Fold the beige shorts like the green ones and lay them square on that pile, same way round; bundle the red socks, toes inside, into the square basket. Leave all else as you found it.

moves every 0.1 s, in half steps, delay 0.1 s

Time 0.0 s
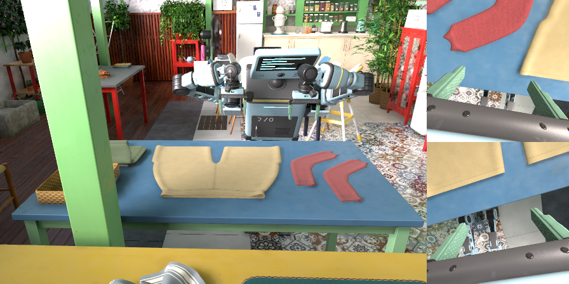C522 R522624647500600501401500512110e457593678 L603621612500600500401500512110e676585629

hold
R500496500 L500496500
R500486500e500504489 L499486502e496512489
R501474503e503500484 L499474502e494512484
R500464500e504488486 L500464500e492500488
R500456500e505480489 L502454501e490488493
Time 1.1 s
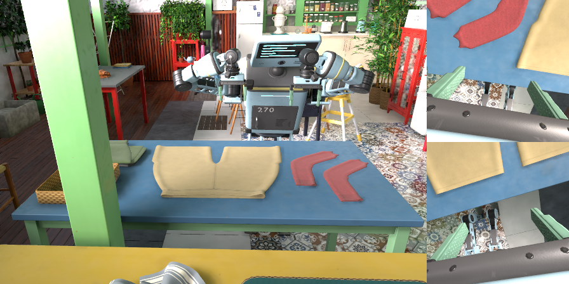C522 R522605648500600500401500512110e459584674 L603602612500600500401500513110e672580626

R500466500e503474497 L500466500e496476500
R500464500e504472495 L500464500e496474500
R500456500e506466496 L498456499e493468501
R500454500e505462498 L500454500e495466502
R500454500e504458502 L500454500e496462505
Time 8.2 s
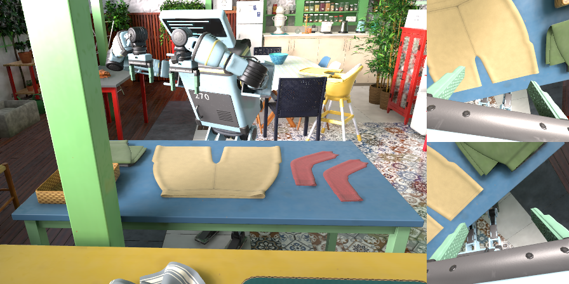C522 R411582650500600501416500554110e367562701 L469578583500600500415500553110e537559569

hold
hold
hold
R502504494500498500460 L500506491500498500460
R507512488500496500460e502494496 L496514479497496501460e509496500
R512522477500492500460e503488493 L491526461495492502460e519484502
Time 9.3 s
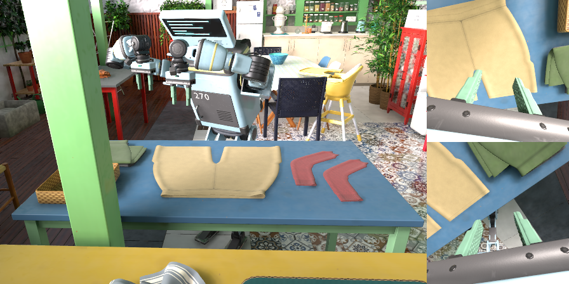C522 R416593639500600501409499542055e369559694 L465591565499600493409502541054e541554570

R522560464498484499500 L484564432489484504500
R521560466498482499500 L484566436489484504500
R521562468500482500500 L487568440489484504500
R520564469500484500500 L487568444490482502500
R518566473498484499500 L486570448490482502500
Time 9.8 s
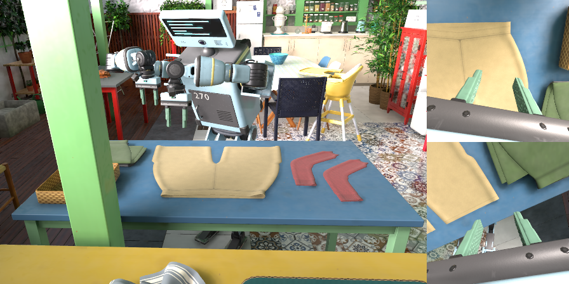C522 R422608630500600501404500528055e371565686 L461607548497599484404502529054e539561568

R517568475498484499500 L486570452488484503500
R518570479500484500500e509526474 L487572455488484503500
R517570481499484502500e508528477 L488574458489484504500
R516570483497484501500e506542481 L491576461489486504500
R515574487498484499500e508554482 L489576465490488502500
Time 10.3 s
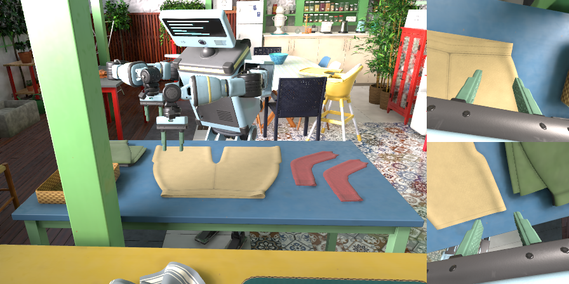C522 R427627624500600500401500513055e373574678 L457626535498597474401501512054e533571568

R514576489498488499500e509550484 L489578469493492501500
R513580490500492500500e508544486 L490580474493498501500
R512574492500496500500 L492576479493500501500
R509564493500496500500 L493566486495500502500
R506546496 L496546489
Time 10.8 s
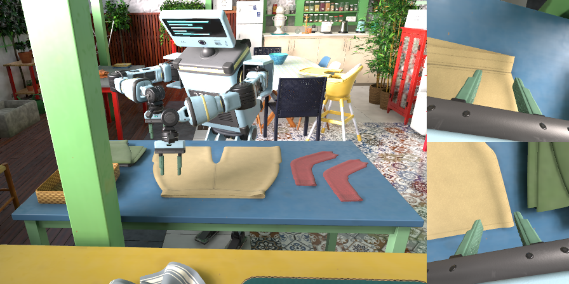C522 R431648621500600500400500503055e375587673 L455648527498595468400500506054e528582569

R503528499498498499500 L498528495497502501500
R502512501 L499512497
R500504500500500500500
hold
hold
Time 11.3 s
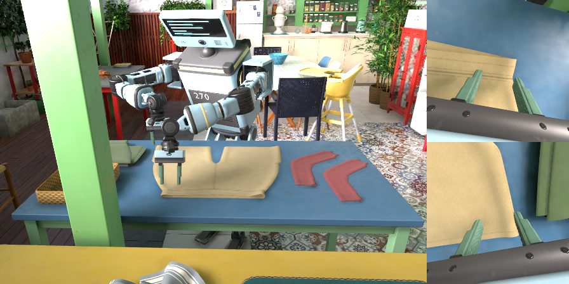C522 R431655620500600500400500501055e376591673 L454655525497594466400500507054e526586569

R500500500
R500508500 L498508499
R500518500 L499514497
R500524500 L500514496501498498500
R500524500 L500510496
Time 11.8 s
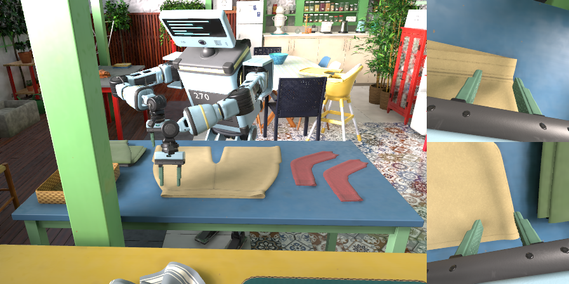C522 R431658620500600500400500501055e376593673 L454657524498594466400500506054e525588570

R498524499 L499510497
R498522499 L499510497
R500516500
R500510500
R500506500 L500500500
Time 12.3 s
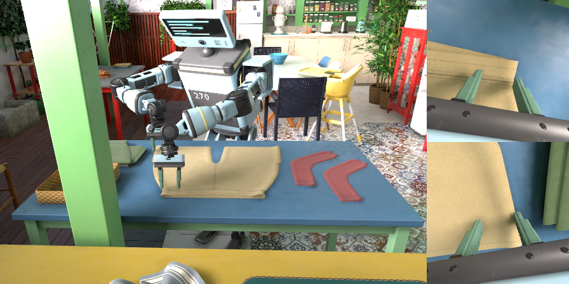C522 R431663620500600500400500501055e377595673 L454659524498594466400500506054e524589570

R500506500 L500502500
R500506500 L501504498
R500506500
R500506500 L498502499
R500506500 L498504499
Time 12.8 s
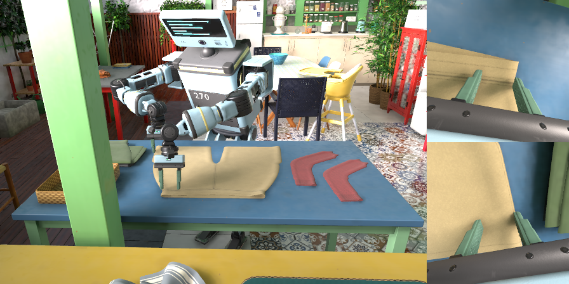C522 R431664620500600500400500501055e377596673 L454659524498594466400500506054e524589571

R500508500
L501502498
L501502498
R499506502 L501504498
hold
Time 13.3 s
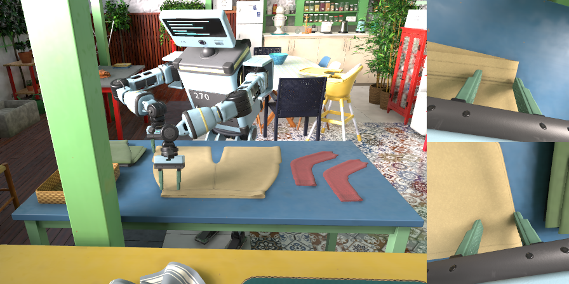C522 R431664620500600500400500501055e377596673 L454660524498594466400500506054e524590571

hold
hold
L499504497
L499510493500502500500
hold
L499502497
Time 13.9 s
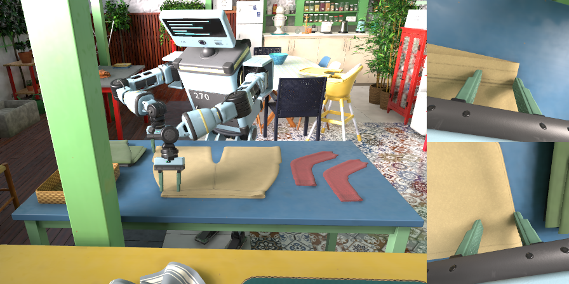C522 R431664620500600500400500501055e377596673 L453662523498594466400500507055e523591571

hold
L499504497
hold
L501504498
hold
L501506498
hold
hold
R500506500
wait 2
R506506501500500500490 L506506496500500500490
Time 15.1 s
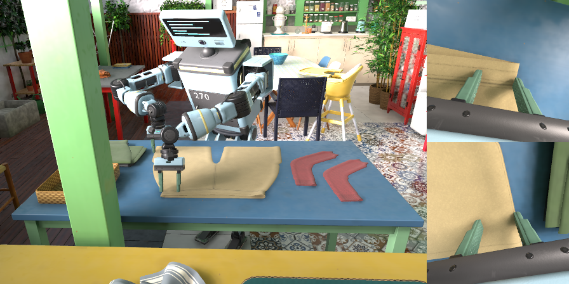C522 R431664620500600500400500501055e377596673 L453662523498594466400500507055e523591571

R513506501500500500490 L512506497500500500490
R511506500502500501490 L512506497500500500490
R504506502501500503494 L505506498500500500493
hold
hold
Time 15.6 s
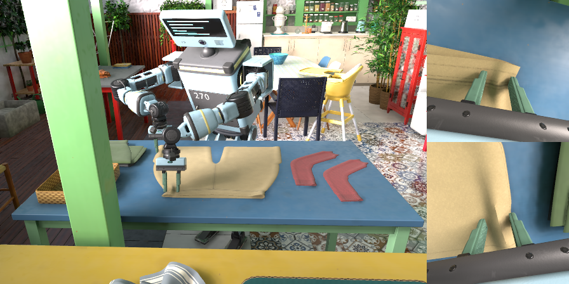C522 R433664620500600499400500501039e378597672 L455662522498594466400500507038e525591571

hold
hold
R506506501502500501490 L507506499500500500490
R511506500502500501490 L512506497500500500490
R508506501502500501495 L510506498500500500496
R504506502
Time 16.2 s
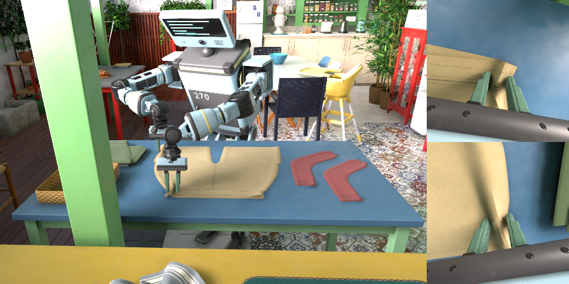C522 R434664620500600500400500502025e378597671 L456662522498594466400500507025e526590570

hold
R501506503500498500500
hold
hold
R506506502502500501490 L510506498500500500490
R510506502 L514506497500500500490
